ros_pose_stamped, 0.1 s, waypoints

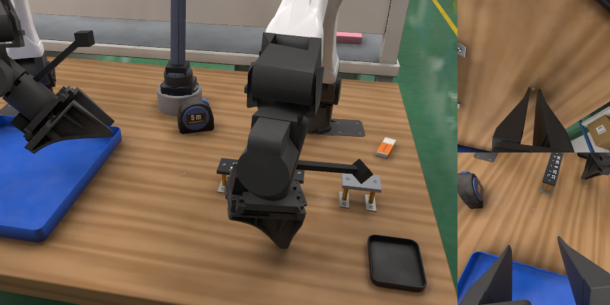R 269 -65 100, -2 69 -72, 91 32 27, 75. L 419 237 15, 3 -16 -99, 98 21 -1, 13. Camera 892 211 469, -83 -9 -55, -11 99 0
right_pose: {position: {x: 0.2693, y: -0.0652, z: 0.1001}, orientation: {x: -0.497, y: -0.784, z: -0.307, w: 0.211}}
right_gripper: {position: 0.0750}
left_pose: {position: {x: 0.4186, y: 0.2367, z: 0.0154}, orientation: {x: 0.625, y: 0.776, z: -0.056, w: 0.062}}
left_gripper: {position: 0.0129}

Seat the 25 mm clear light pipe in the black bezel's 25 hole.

left_pose: {position: {x: 0.4184, y: 0.2374, z: 0.0146}, orientation: {x: 0.625, y: 0.776, z: -0.051, w: 0.060}}
left_gripper: {position: 0.0128}
